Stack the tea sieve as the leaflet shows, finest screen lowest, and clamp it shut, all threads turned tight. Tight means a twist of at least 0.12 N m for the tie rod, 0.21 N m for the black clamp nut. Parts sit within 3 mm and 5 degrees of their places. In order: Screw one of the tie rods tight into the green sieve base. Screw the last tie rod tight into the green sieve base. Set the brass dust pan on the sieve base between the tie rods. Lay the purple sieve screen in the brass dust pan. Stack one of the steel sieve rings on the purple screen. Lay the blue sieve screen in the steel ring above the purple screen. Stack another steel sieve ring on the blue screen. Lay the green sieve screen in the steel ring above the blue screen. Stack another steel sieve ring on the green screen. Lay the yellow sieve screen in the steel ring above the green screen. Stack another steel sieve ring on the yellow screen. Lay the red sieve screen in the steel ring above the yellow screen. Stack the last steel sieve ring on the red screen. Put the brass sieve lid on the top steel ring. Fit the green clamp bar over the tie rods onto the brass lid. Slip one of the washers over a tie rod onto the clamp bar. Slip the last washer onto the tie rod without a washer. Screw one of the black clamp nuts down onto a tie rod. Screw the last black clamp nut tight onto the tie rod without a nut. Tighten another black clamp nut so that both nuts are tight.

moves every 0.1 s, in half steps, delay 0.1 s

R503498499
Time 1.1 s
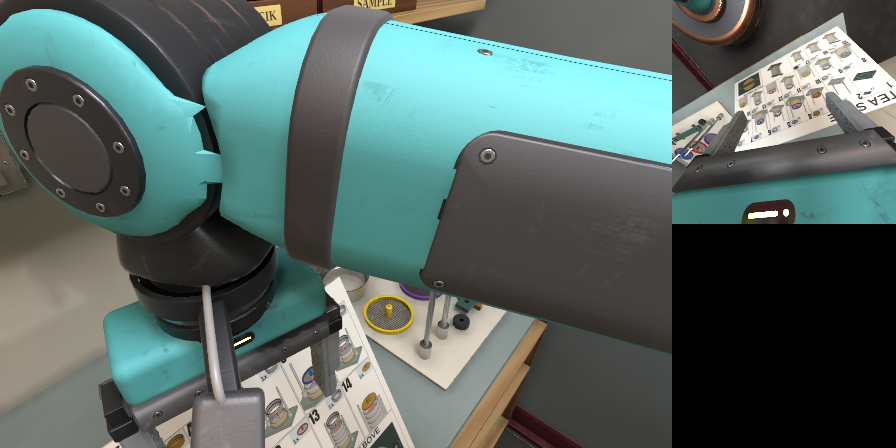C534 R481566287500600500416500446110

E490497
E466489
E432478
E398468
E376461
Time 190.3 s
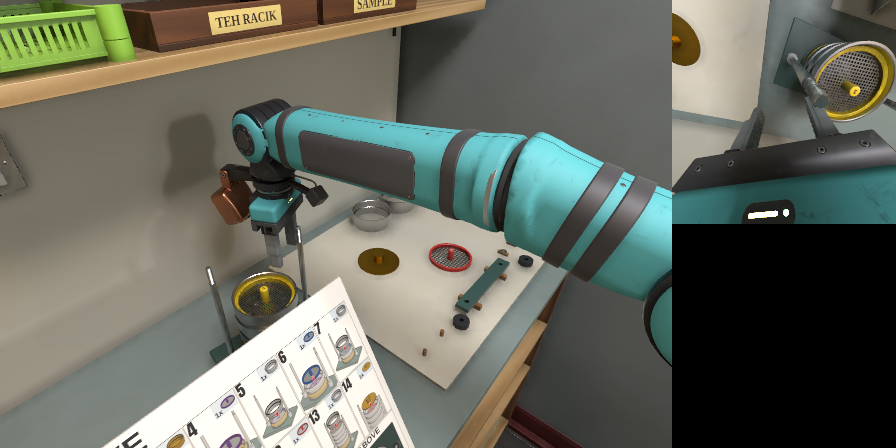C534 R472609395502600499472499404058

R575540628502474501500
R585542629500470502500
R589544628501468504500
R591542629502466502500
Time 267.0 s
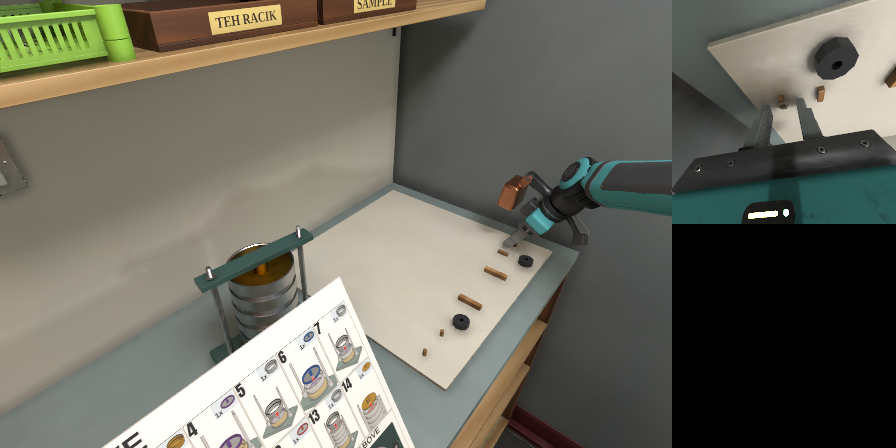C534 R602643445464587535431500427027

hold
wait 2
R499484496
R495468494
R482456487
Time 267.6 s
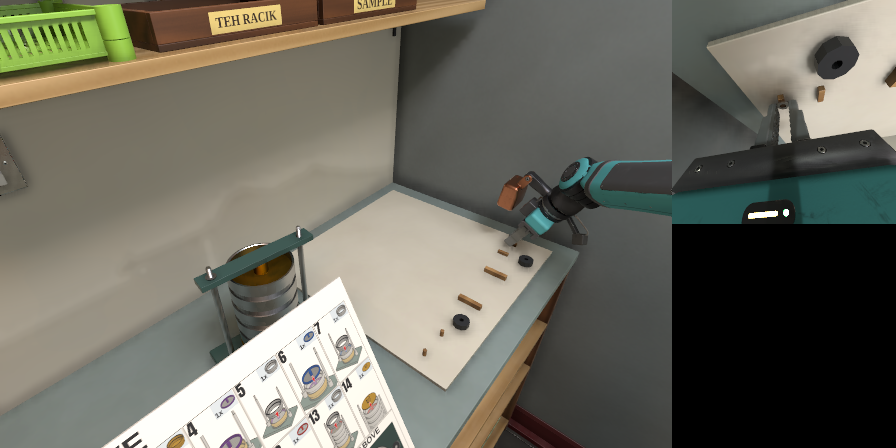C534 R602643445464587535431500427015

R465450478
R442442464
R421432454
R404422442
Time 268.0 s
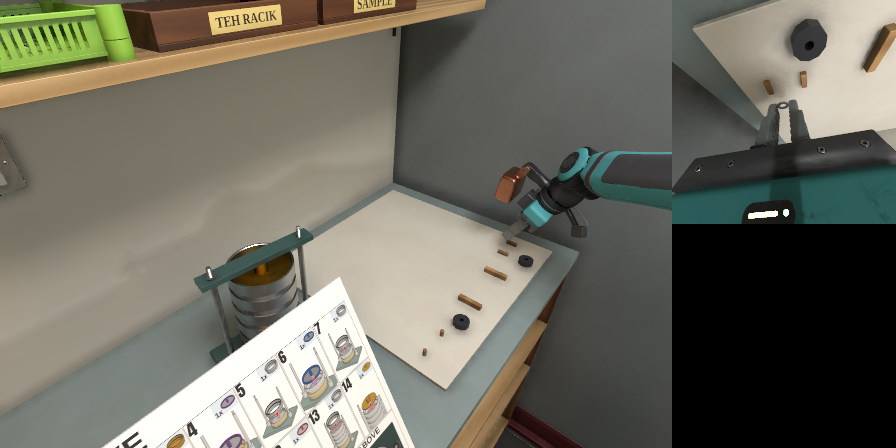C534 R597636442464587535431500427015

R391414438
R386410432
R383410432
R381412431
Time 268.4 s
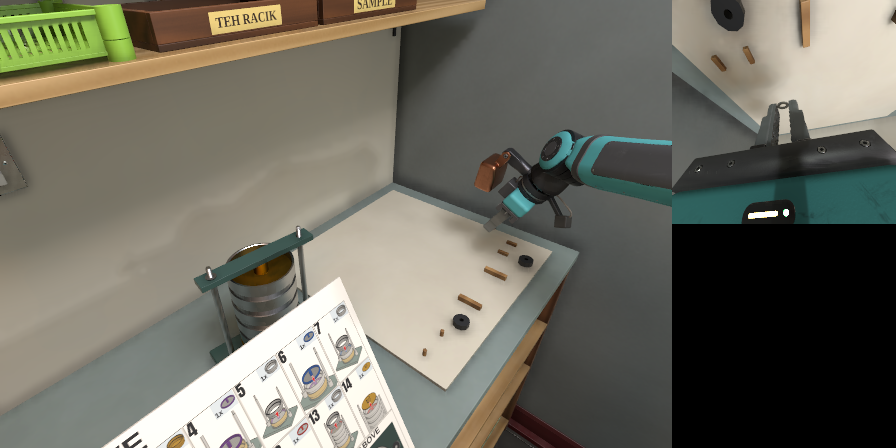C534 R579622432464587535431501428015

R380414429
R380418429
R379420428
R376424428
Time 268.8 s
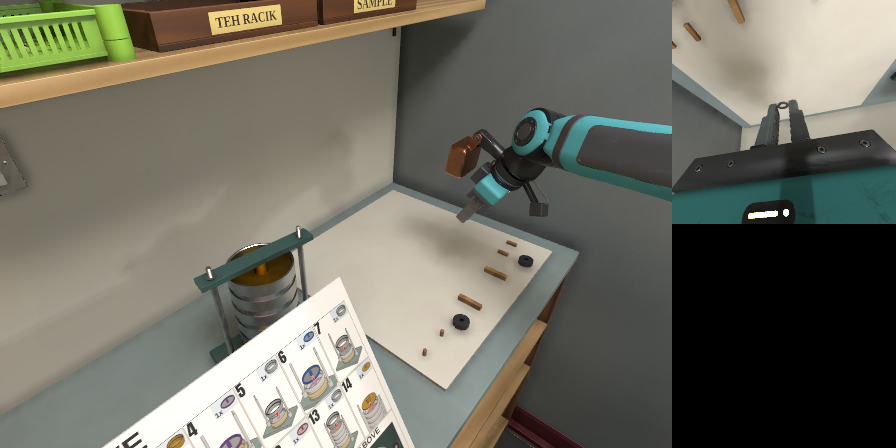C534 R559608420464587535431501428015

R374428426
R372434426
R372438423
R370444422
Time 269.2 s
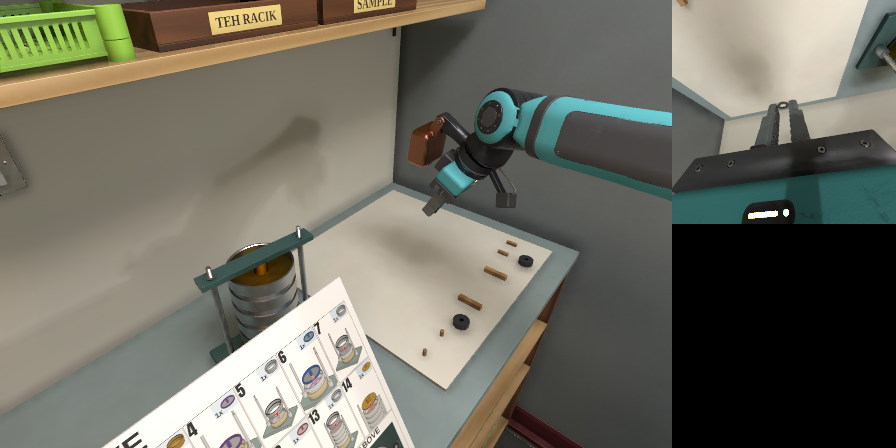C534 R537595408464587535431501428015

R367450422
R365456422
R365462422
R366468423
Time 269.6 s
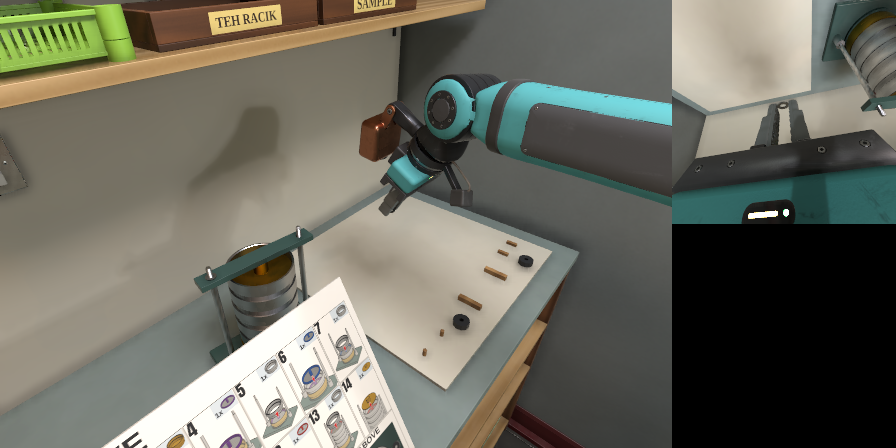C534 R515587395464587535431501428015

R370474425
R383480435
R401486445
R426492460
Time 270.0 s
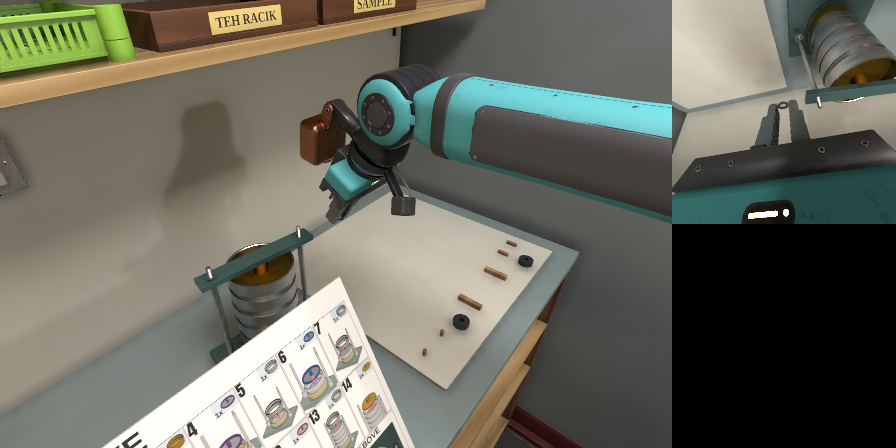C534 R493582382464587535431501428015

R450496473
R472496485
hold
hold
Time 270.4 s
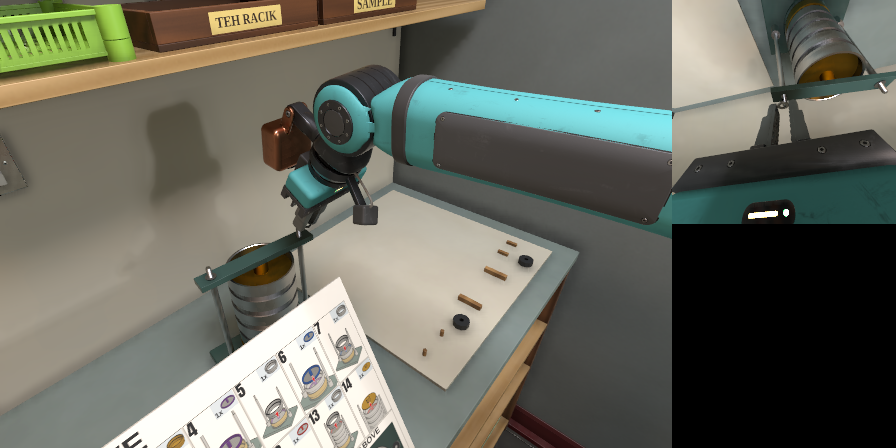C534 R482581377464587535431501427015

hold
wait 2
R506498500
R506500500
hold
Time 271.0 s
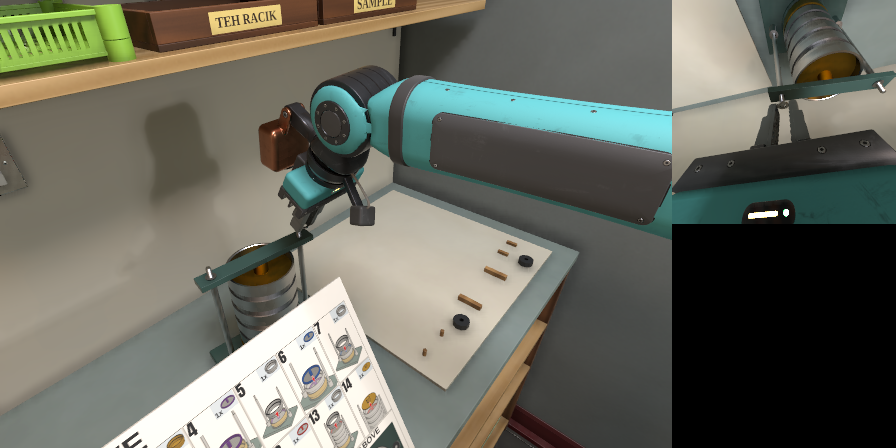C534 R482581377464587535431500427015

R503498500
hold
hold
R493500510
R484504521
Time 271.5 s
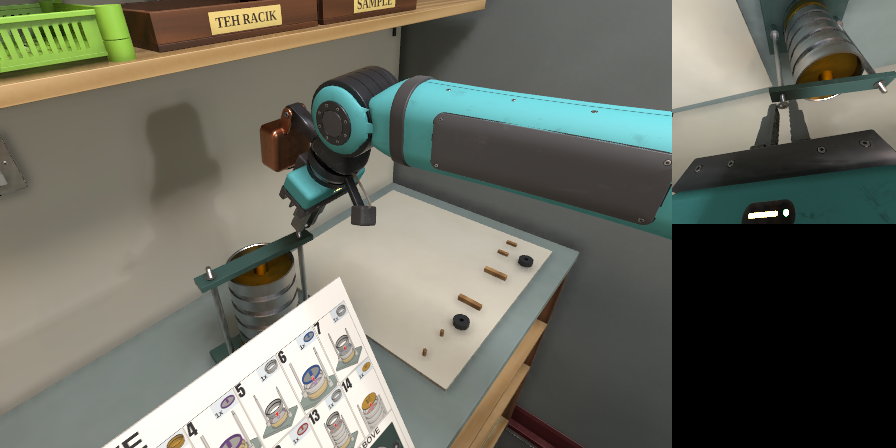C534 R482581377464587535431500427015

R480508525
R485510519
R494506508
hold
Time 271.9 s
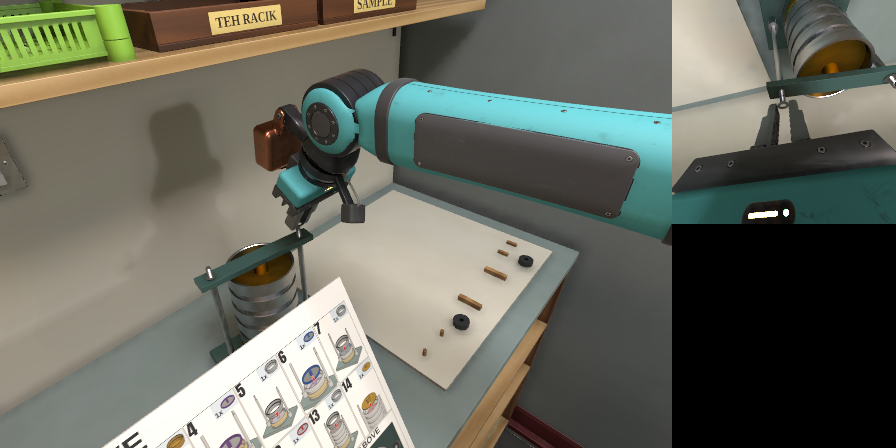C534 R479583381464587534431500427015

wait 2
R500498500
hold
R499500499
R501502499
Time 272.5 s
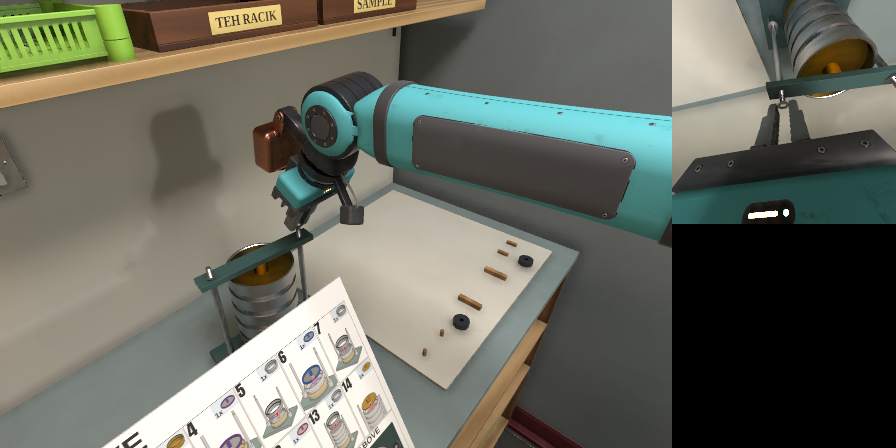C534 R478584381464587535431500427015

R501504499
R503504500
hold
hold
